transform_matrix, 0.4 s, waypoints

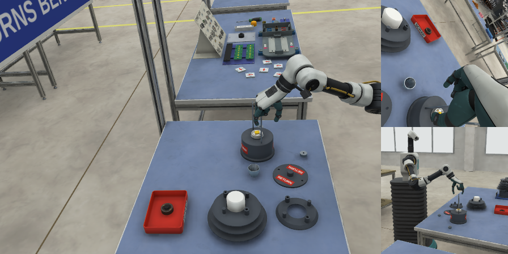R 513 -523 213, 0 -17 -99, 100 -1 0, 37, tips 15 11 124, 15 82 125, 6 44 74, -10 40 66, -22 39 60. Base. Camera 885 477 923, -8 -83 -56, -98 17 -12
matrix: 0.006 1.000 0.000 0.513 0.985 -0.006 -0.172 -0.523 -0.172 0.001 -0.985 0.213; gripper: 0.037; thumb: 0.015 0.011 0.124; index: 0.015 0.082 0.125; middle: 0.006 0.044 0.074; ring: -0.010 0.040 0.066; little: -0.022 0.039 0.060
base: 0.000 0.000 0.000

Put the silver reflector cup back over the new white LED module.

matrix: 0.005 1.000 -0.002 0.576 0.986 -0.005 -0.169 -0.488 -0.169 -0.001 -0.986 0.080; gripper: 0.038; thumb: 0.015 0.010 0.124; ring: -0.010 0.041 0.066; little: -0.021 0.039 0.060
